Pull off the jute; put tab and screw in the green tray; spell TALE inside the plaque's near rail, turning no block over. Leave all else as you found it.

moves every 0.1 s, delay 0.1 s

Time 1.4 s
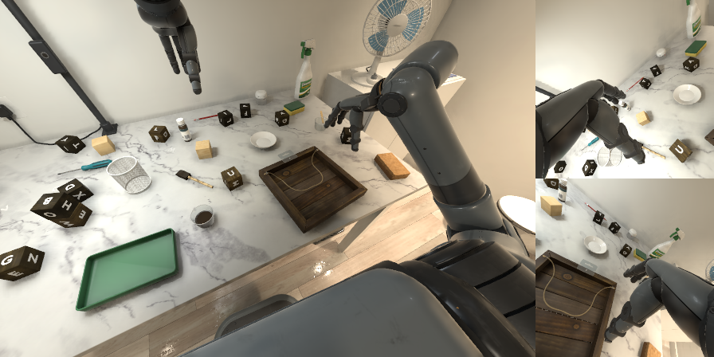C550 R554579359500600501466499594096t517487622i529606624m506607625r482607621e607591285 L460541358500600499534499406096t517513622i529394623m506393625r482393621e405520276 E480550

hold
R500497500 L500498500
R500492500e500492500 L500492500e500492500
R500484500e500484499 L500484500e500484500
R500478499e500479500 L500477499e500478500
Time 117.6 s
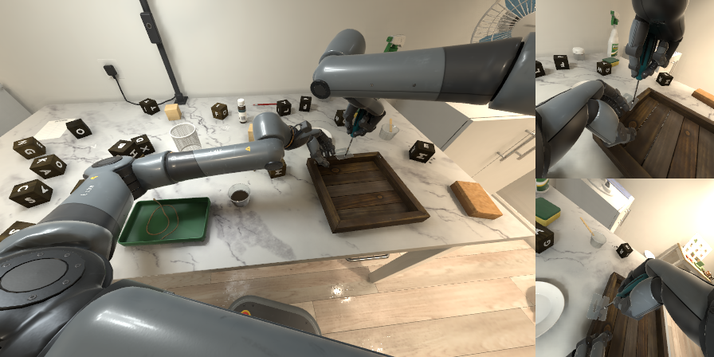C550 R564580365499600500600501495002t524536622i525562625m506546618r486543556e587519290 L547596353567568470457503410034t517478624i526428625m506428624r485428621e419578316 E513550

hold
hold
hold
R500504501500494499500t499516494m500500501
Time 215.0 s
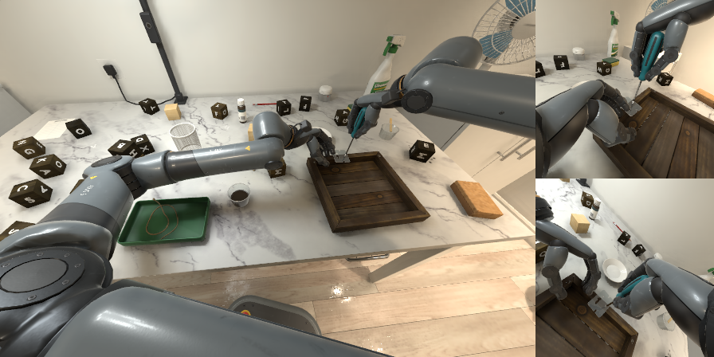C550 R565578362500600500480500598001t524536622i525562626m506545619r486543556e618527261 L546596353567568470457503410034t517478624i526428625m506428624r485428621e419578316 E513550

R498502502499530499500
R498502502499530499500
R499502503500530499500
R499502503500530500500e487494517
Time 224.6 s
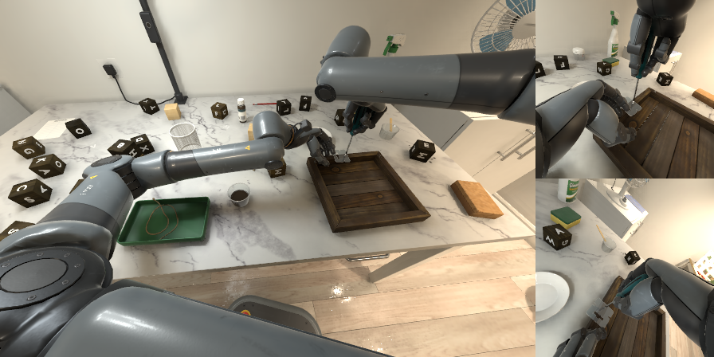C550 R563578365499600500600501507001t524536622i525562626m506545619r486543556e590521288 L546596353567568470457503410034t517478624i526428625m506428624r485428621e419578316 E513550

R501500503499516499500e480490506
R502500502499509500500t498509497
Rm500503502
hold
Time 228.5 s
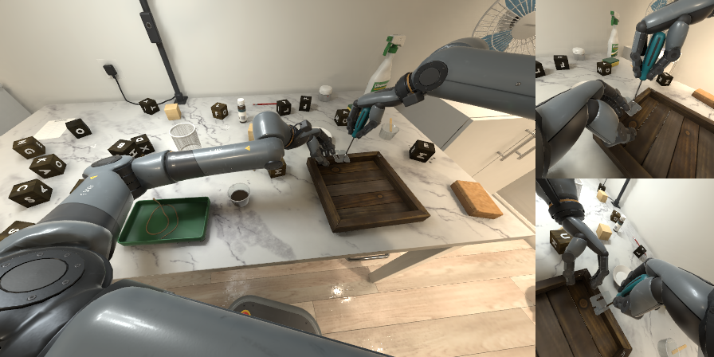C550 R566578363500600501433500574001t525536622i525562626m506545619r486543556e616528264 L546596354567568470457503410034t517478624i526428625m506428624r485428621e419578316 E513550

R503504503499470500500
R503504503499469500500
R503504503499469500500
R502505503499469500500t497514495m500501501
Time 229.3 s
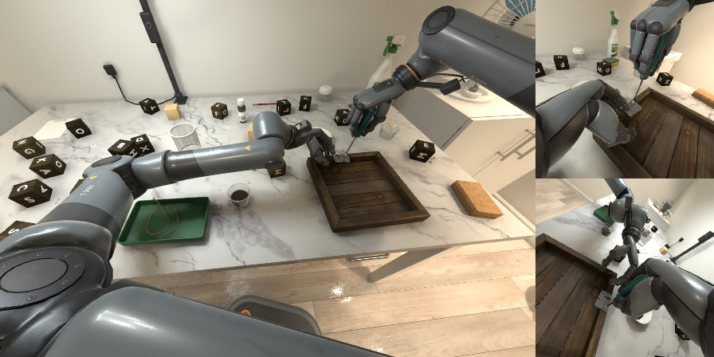C550 R567578364499600500400499493001t525536622i525562626m506545619r486543556e603538285 L546596354567568470457503410034t517478624i526428625m506428624r485428621e419578316 E513550

R500505503500476499500
R500504503500483500500
R501504502499490499500
hold
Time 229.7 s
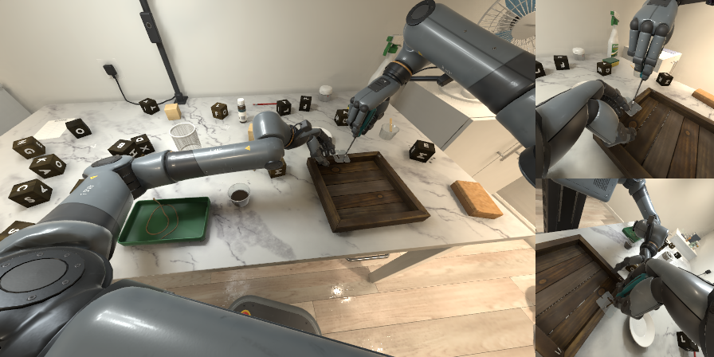C550 R567578364499600500407499462001t525536622i525562626m506545619r486543556e595539291 L546596354567568470457503410034t517478624i526428625m506428624r485428621e419578316 E513550

hold
R501504502500500500500
R501501502500501500500 Lr500497501
R501501502500507500500
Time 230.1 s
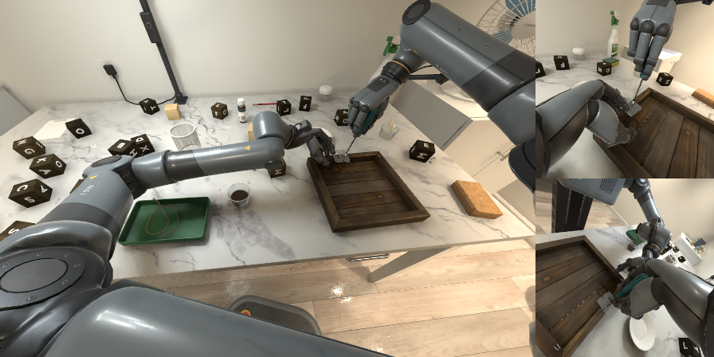C550 R567578364500600500408500461001t525536622i525562626m506545619r486543556e595539291 L546596354567568470457503410034t517478624i526428625m506428624r485428621e419578316 E513550

R500501502500514500500t497512496i498485495m500503502
R500501500500521500500t497510497i498486495
R500501500500527500500t498512496i498485495 Lr500496501
R501502499500529500500t498514495i498484494m500502501e526493475
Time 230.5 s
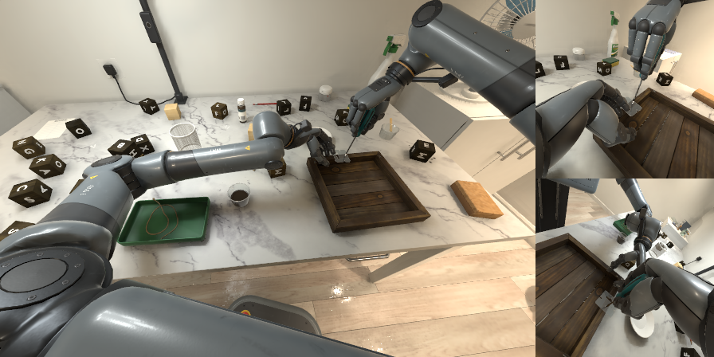C550 R567578364500600500400500490002t524536622i525562626m506545619r486543556e604539284 L546596353567568470457503410034t517478624i526428625m506428624r485428621e419578316 E513550

R501502499500530500500t498515495i498483494m500501501
R500502500500530500500
R499502500500530501500
R499502500500530500500
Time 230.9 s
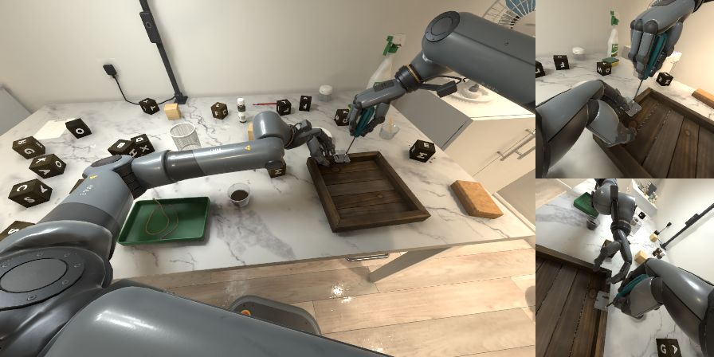C550 R566578363500600500404500529001t524536623i525562626m506545619r486543556e611536276 L546596353567568470457503410034t517478624i526428625m506428624r485428621e419578316 E513550

R499503500500530500500
R499503500500530500500e509487480
R499503500500530500500
R499503501500530500500
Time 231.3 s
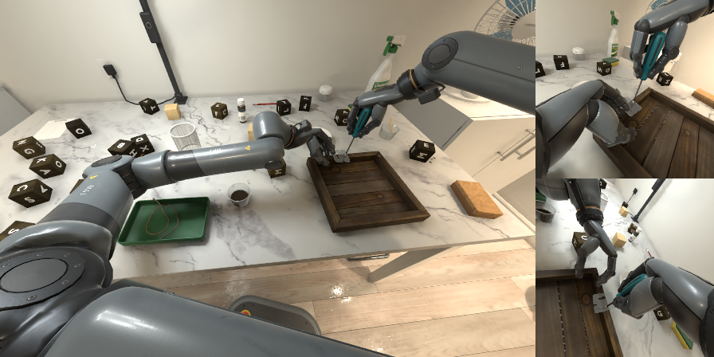C550 R566578363500600500427500568001t524536623i525562626m506545619r486543556e616532266 L546596354567568470457503410034t517478624i526428625m506428624r485428621e419578316 E513550

R499503501500529500500
R499503501500530499500
R498503501500530499500
R498503502500530499500
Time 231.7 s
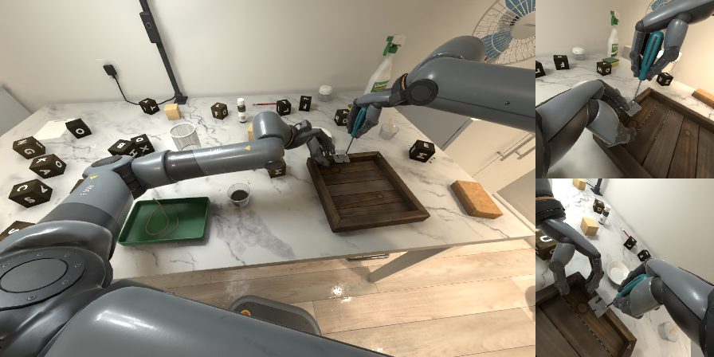C550 R564578363500600500469500595001t524536623i525562626m506545619r486543556e618527261 L546596353567568470457503410034t517478624i526428625m506428624r485428621e419578316 E513550

R499503502500530500500e495493505
R499503502499530500500
R499502502499530499500
R499502503499530499500 Lr500497502
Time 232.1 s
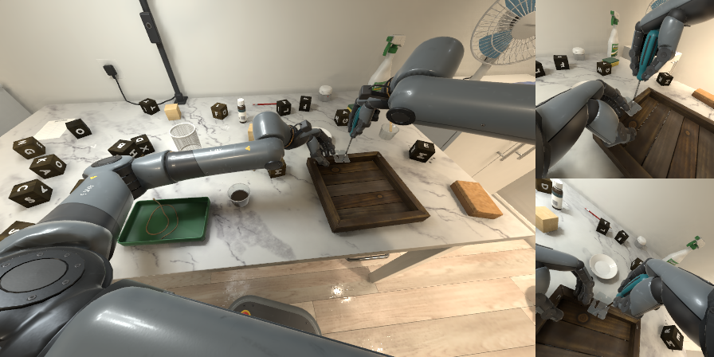C550 R564578363499600500513500599001t524536623i525562626m506545619r486543556e615525264 L546596353567568470457503410034t517478624i526428625m506428624r485428621e419578316 E513550

R499502503500531499500
R499502503500531499500
R499502503499530499500e482494521
R500502504499530499500
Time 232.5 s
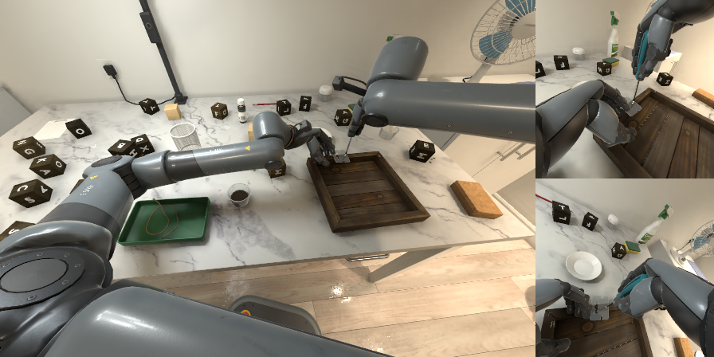C550 R563578363499600501555500583001t524536623i525562626m506545619r486543556e609523272 L546596354567569470457503410034t517478624i526428625m506428624r485428621e419578316 E513550

R500502504499530499500
R500502503499530499500 Lr500496501
R500501503499530499500e477497521
R500501503499530499500
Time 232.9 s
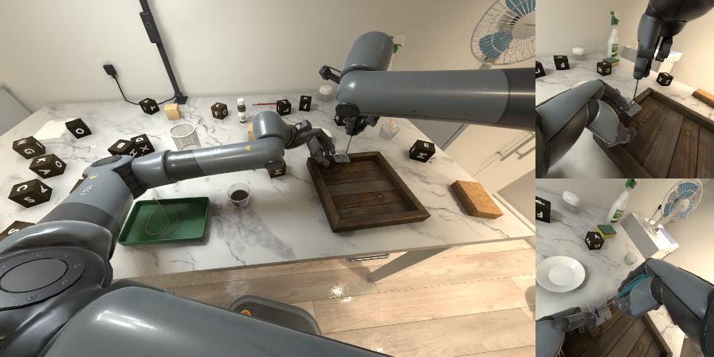C550 R563578364500600501586500551001t524536623i525562626m506545619r486543556e600522281 L546596353567569470457503410034t517478624i526428625m506428624r485428621e419578316 E513550

R500501504499530500500
R500501504500530500500e476500518
R501501503500529499500t498513495i498484494m500502501e473492514
R501501502500523499500t499515494i498483494m500501501e475488509
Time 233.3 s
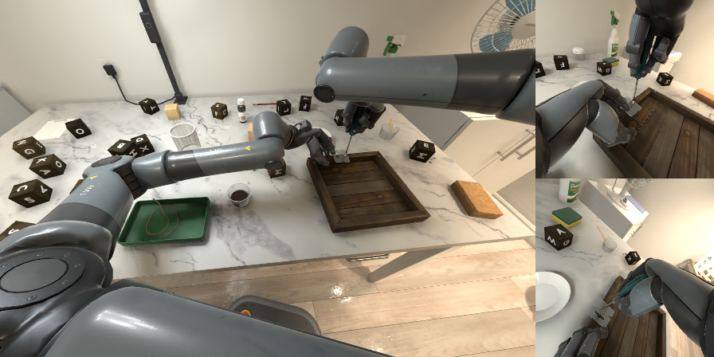C550 R563578365500600500600500508001t524536623i525562626m506546619r486543556e590521289 L546596353567568470457503410034t517478624i526428625m506428624r485428621e419578316 E513550

R501500502500517500500t498513495i498484494m500502501e480490506
R501500502500509500500t498510496i498485495
Rt498508497i498486495m500503502
Rt498509497
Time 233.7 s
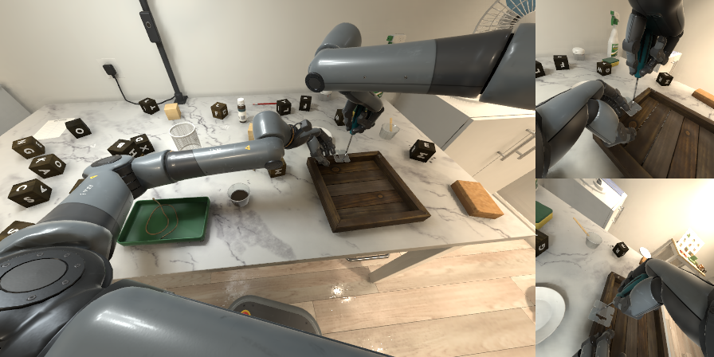C550 R563578365500600500600500492002t524536622i525562626m506545619r486543556e585519290 L546596353567568470457503410034t517478624i526428625m506428624r485428621e419578316 E513550

hold
Lr500496502
R502502501m500504502
R502504501499499500500
R501505501499493501500
R500506501499486501500t498510497
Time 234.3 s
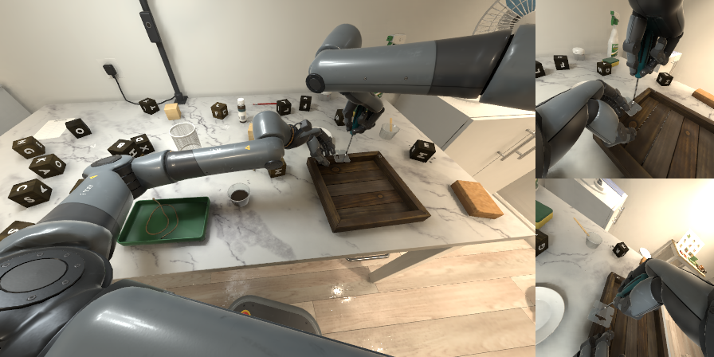C550 R563578365500600500600500497002t524536622i525562626m506546619r486543556e586519290 L547596353567568470457503410034t517478624i526428625m506428624r485428621e419578316 E513550

R500506500499479501500t498512496i498485495m500502502
R500505499499473500500t499514495i498484495
R500505499499470500500t499515495m500501502
R500505499499470501500i498483494
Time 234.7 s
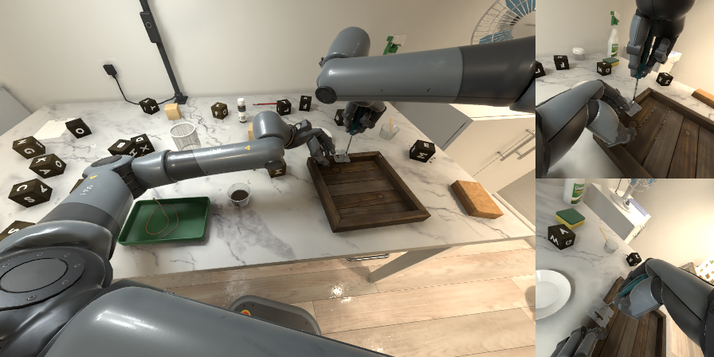C550 R563578365500600500594500533001t525536622i525562626m506545619r486543556e594518284 L546596354567568470457503410034t517478624i526428625m506428624r485428621e419578316 E513550

R501505499499470501500m500502501
R502505499499469501500
R501505498499469501500
R501505498499470501500
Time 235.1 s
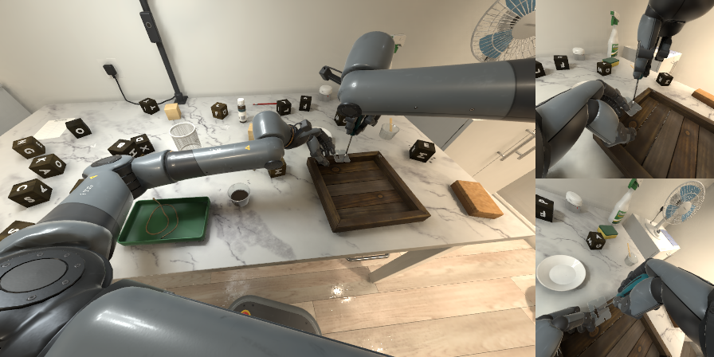C550 R563578364500600500571500571001t525536622i525562626m506545619r486543556e604519276 L546596354567568470457503410034t517478624i526428625m506428624r485428621e419578316 E513550

R502505499499470501500 Lr500496501
R502505499499469501500
R502505499499469501500
R503505499499469501500
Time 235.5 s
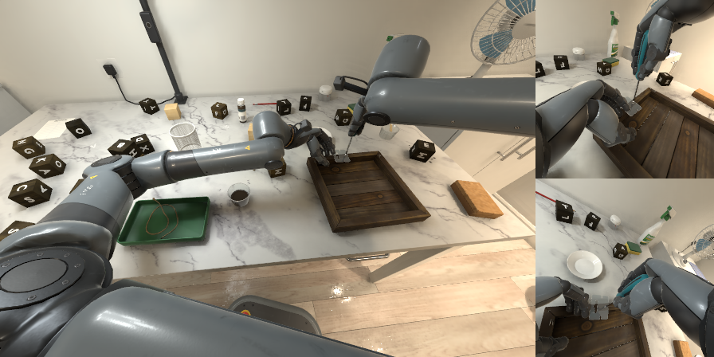C550 R563578363500600500532500595001t525536622i525562626m506545619r486543556e612522267 L546596354567568470457503410034t517478624i526428625m506428624r485427621e419578316 E513550

R503505500499470501500
R503505500499470501500
R503505500499470501500
R503505500499470501500
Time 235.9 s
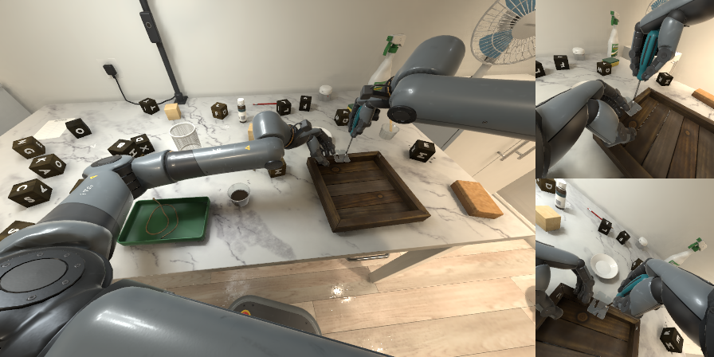C550 R564578363500600500494500600001t525536622i525562626m506545619r486543556e616524263 L546596353567568470457503410034t517478624i526428625m506428624r485427621e419578316 E513550

R503505501499469501500
R504505501499469500500
R503505502499470500500 Lr500497501
R503505502499470501500
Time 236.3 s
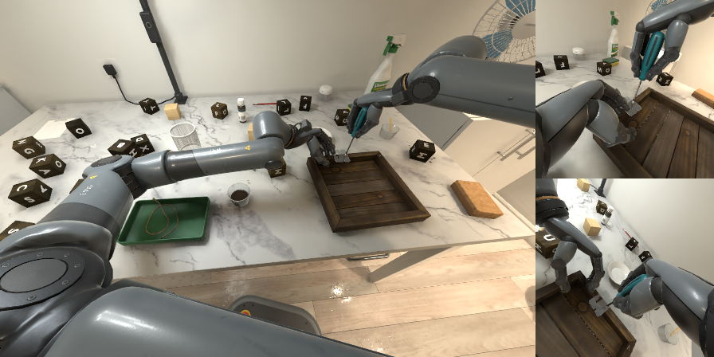C550 R565578363500600500451500587001t525536622i525562626m506545619r486543556e617526261 L546596354567568470457503410034t517478624i526428625m506428624r485427621e419578316 E513550

R503505502499470501500
R503505502499469500500
R503504502499469500500
R502504503499470500500
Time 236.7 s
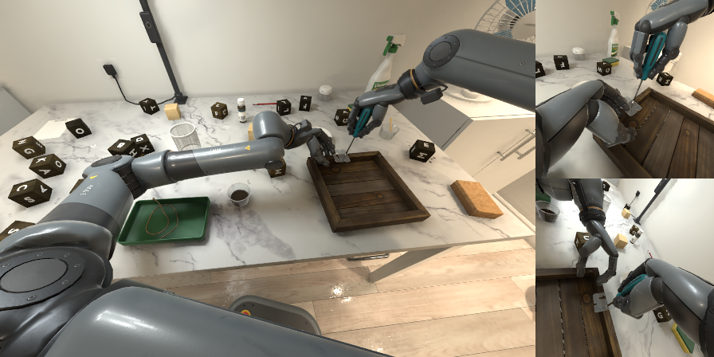C550 R566578363500600500415500552001t525536622i525562626m506545619r486543556e615532269 L546596353567568470457503410034t517478624i526428625m506428624r485427621e419578316 E513550

R502504503499470500500
R502504503499469500500
R502504503499469500500
R501504503500469500500 Lr500497502
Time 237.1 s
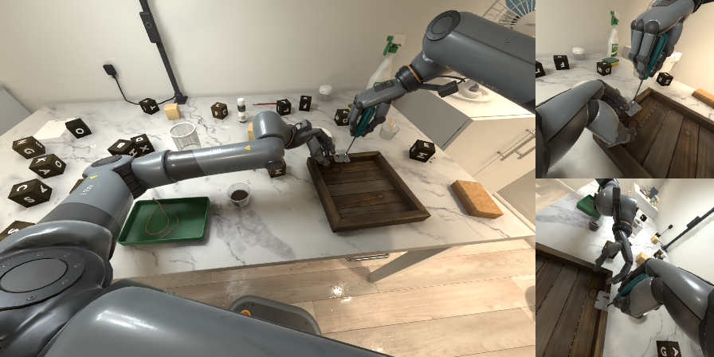C550 R567578363500600500400500510001t525536622i525562626m506545619r486543556e608537279 L546596353567568470457503410034t517478624i526428625m506428624r485427621e419578316 E513550

R501504503500470500500
R501504504499471500500
R500504504499476500500
R500504503499482500500
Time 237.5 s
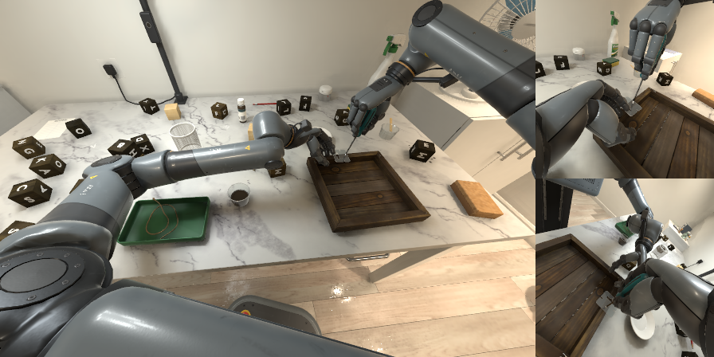C550 R567578364499600500405499469001t525536622i525562626m506545619r486543556e598540290 L546596353567568470457503410034t517478624i526428625m506428624r485428621e419578316 E513550

R500504501500490499500t497514495
hold
R501504502
hold
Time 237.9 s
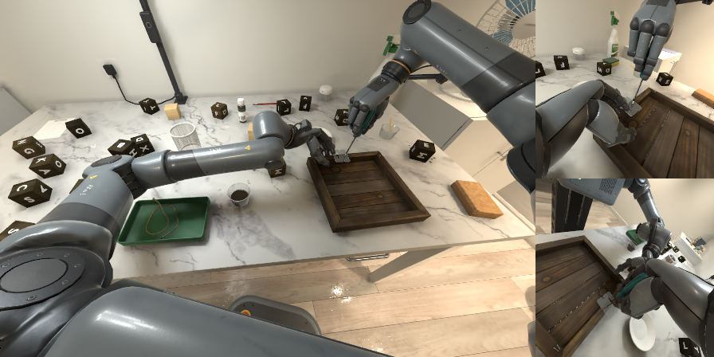C550 R567578364500600500408500461001t525536622i525562626m506545619r486543556e595540292 L546596354567569470457503410034t517478624i526428625m506428624r485428621e419578316 E513550

hold
R500500502499506500500 Lr500497501
R500499501499514500500
R500500500500522500500t497512496i498484495m500503502
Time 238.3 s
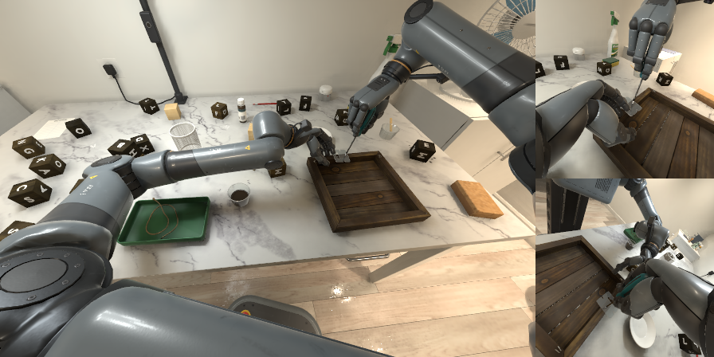C550 R567578364500600499404500471001t525536622i525562626m506546619r486543556e598540289 L547596353567568470457503410034t517478624i526428625m506428624r485428621e419578315 E513550

R501501499501527500500t497510497i498485495m500504503
R501501499500529500500e527495474
R500501500500530500500t498512496m500503502 Lr500496501
R499501500500530500500t498514495i498483494m500502501
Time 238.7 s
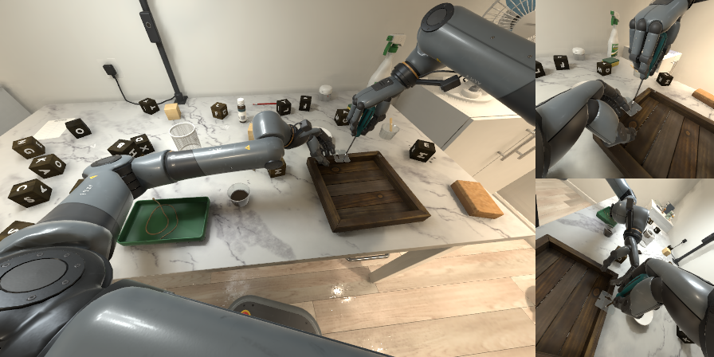C550 R567578364501600499401501513002t524536623i525563626m506546619r486543556e609538279 L546596353567568470457503410034t517478624i526428625m506428624r485428621e419578316 E513550

R499501499500530500500t498515494m500501501
R499502499500530500500
R499501500501530500500e513488476
R499501500501530500500 Lr500496502
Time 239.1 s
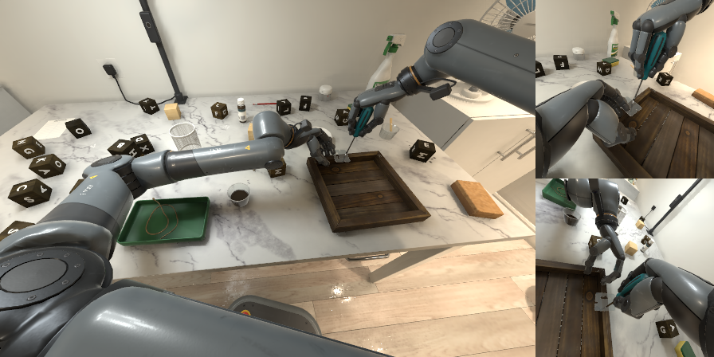C550 R566577363500600499417500555001t524536622i525563626m506546619r486543556e616534269 L546596353567568470457503410034t517478624i526428625m506428624r485428621e419578316 E513550

R499501500500529500500
R499502500500529500500
R499502501500530500500
R498502501500530500500
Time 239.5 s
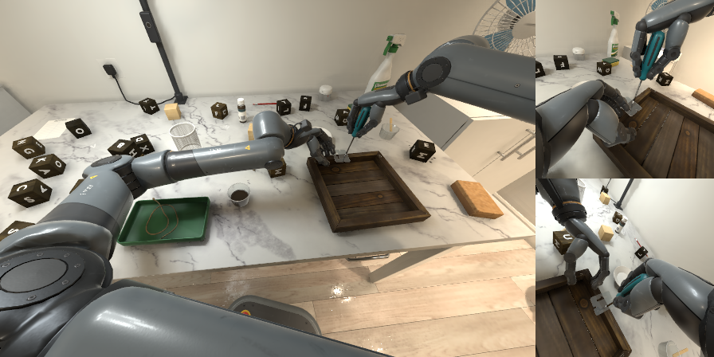C550 R565578363500600500449500586001t524536622i525562626m506546619r486543556e618530262 L546596353567568470457503410034t517478624i526428625m506428624r485428621e419578316 E513550

R498501501500530499500e498490497
R499501501499530499500
R499501502499530499500
R498502502500530499500
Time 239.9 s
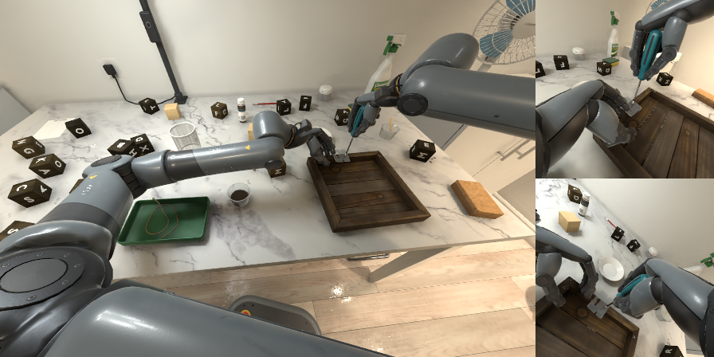C550 R564577363500600499491500600001t524536622i525563626m506546619r486543556e617527262 L546596353567568470457503410034t517478624i526428625m506428624r485428621e419578316 E513550

R498502502500530499500
R499501502500530499500
R499501503499530500500e487494518
R499501503499529500500
